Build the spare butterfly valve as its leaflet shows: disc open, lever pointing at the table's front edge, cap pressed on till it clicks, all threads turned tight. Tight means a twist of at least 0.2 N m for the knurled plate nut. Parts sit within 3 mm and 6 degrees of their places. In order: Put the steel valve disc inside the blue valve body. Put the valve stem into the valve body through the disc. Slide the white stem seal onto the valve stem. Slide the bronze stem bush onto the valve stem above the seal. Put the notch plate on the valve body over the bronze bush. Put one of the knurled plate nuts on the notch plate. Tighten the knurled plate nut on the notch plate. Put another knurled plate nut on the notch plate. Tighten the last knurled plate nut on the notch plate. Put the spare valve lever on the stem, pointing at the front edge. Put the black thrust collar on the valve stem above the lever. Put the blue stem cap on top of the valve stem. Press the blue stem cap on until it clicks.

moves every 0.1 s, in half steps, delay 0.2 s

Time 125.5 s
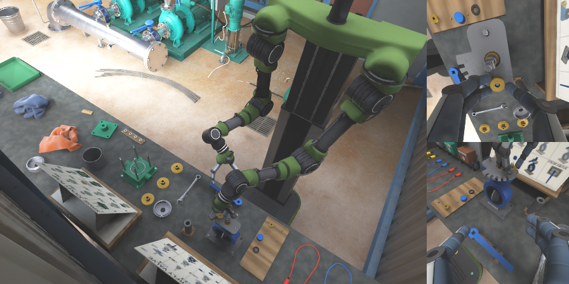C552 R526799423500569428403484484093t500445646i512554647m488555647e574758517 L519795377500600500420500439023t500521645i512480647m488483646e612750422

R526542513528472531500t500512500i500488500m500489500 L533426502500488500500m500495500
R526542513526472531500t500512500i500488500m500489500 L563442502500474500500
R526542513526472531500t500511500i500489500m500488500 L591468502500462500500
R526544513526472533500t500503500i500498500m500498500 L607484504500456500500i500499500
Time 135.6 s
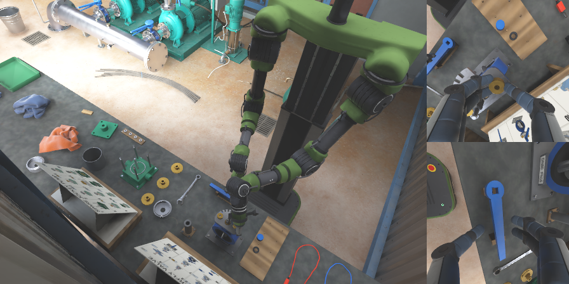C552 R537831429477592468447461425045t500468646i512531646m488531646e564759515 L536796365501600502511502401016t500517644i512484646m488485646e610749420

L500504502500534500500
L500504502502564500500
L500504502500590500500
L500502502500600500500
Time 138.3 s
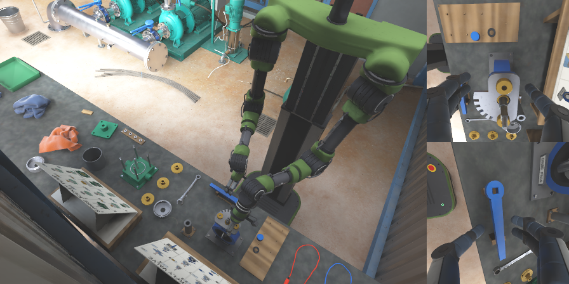C552 R537831429477592468447461425045t500468646i512531646m488531646e564759515 L538796367501600501435501424094t500556645i512445647m488445647e622755423

L510500513500490500500
L509500511500492500500
L509498509500492502500
L507498507
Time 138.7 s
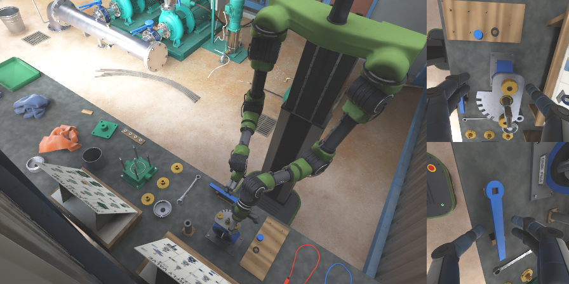C552 R537831429477592468447461425045t500468646i512531646m488531646e564759515 L539796369501600500440500420095t500557645i512445647m488444646e624755425

hold
L502498504500498500500
hold
hold
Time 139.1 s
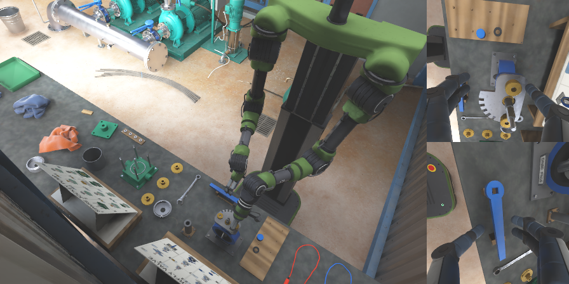C552 R537831429477592468447461425045t500468646i512531646m488531646e564759515 L540796370500600500442500418095t500557645i512445647m488444646e625756426

hold
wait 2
L498500514
L495500527
L499500538
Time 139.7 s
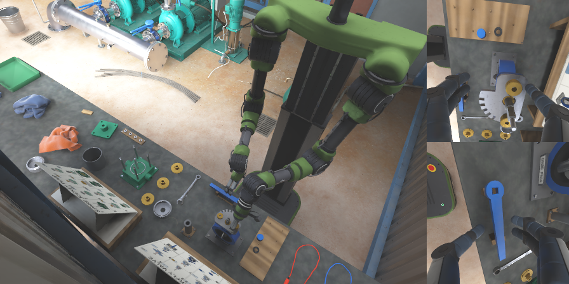C552 R537831429477592468447461425045t500468646i512531646m488531646e564759515 L540796370500600500443500418095t500557645i512445647m488444646e625756426

L503500542
L513498541
L521498540
L530498532
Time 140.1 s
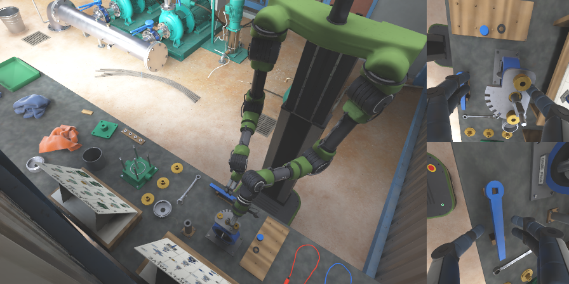C552 R537831429477592468447461425045t500468646i512531646m488531646e564759515 L539796375500600500443500418096t500557645i512445647m488444646e626756427

L539500523
L543500507t500495501
L547500490t500495501
L541500473t500497501
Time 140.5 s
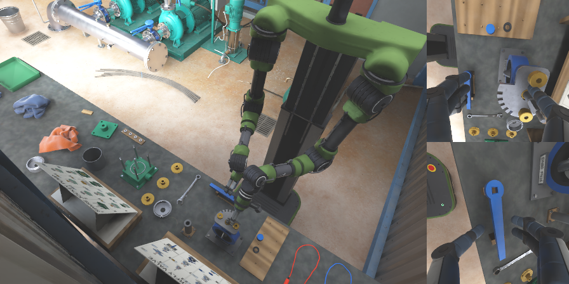C552 R537831429477592468447461425045t500468646i512531646m488531646e564759515 L542796381500600500442500419099t500560645i512445647m488444646e630757430

L531502462
L511500458
L493500459t500505499
L478498469t500506499
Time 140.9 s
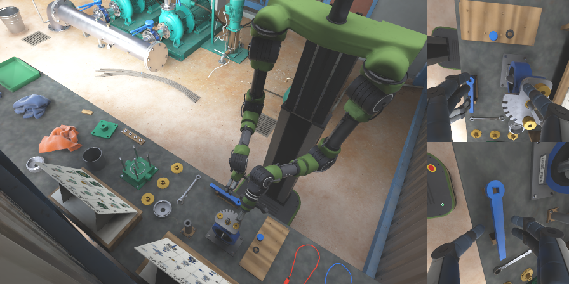C552 R537831429477592468447461425045t500468646i512531646m488531646e564759515 L548796379500600500442500419091t500552646i512445647m488444646e634758431

L465498478t500509499
L459498493t500510499
L455496510t500511498
L459496527
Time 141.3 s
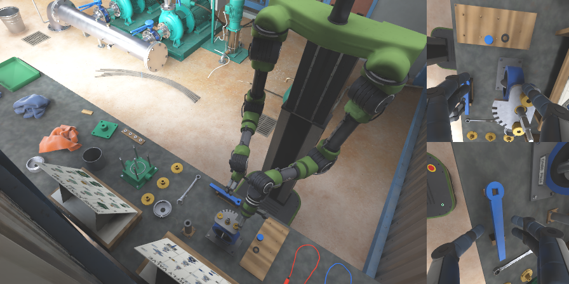C552 R538831429477592468447461425045t500468646i512531646m488531646e564759515 L548797373501600500443500417089t500551646i512445647m488444646e631757429

L475498538
L493498541t500498500
L511498537t500497500
L526498529t500496501
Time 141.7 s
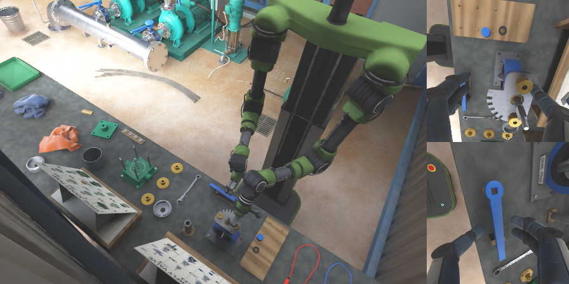C552 R537831429477592468447461425045t500468646i512531646m488531646e564759515 L541797374500600500443500418101t500563644i512445647m488444646e627756428

L535500520t500495501
L541500505t500493502
L545500492t500492502
L543500474t500494501
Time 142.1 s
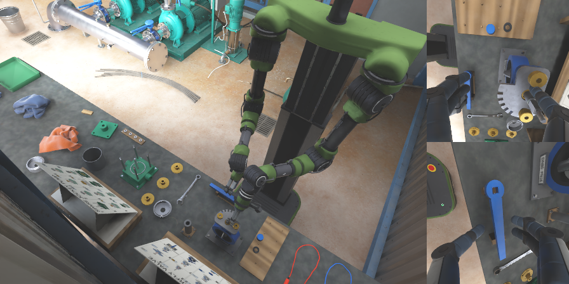C552 R537831429477592468447461425045t500468646i512531646m488531646e564759515 L542796381500600500442500419101t500563644i512445647m488444646e630757430

L535502461
L512500456t500501500
L495500458t500504500
L478498467t500506499
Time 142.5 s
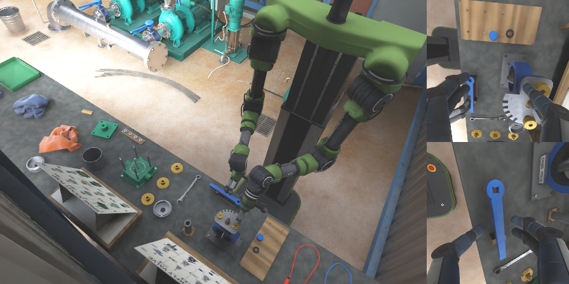C552 R537831429477592468447461425045t500468646i512531646m488531646e564759515 L548796379500600500442500419091t500552646i512445647m488444646e634758431

L465498478t500508499
L457498493t500510499
L455498510t500510499
L459496527t500507499
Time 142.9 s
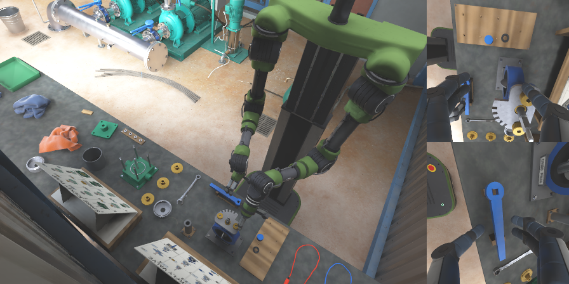C552 R538831428477592468447461425045t500468646i512531646m488531646e564759515 L548797373500600500443500418089t500550646i512445647m488444646e631757429

L475498538
L493496541t500498500
L511498539t500497500
L526498531t500495500
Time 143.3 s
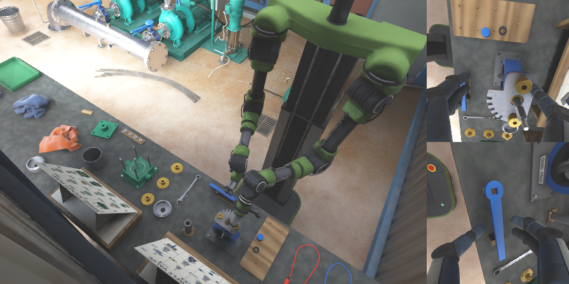C552 R537831429477592468447461425045t500468646i512531646m488531646e564759515 L541797375500600500443500418101t500563645i512445647m488444646e627757428

L535500520t500495501
L541500505t500493501
L545500490t500493501
L541500473t500495501
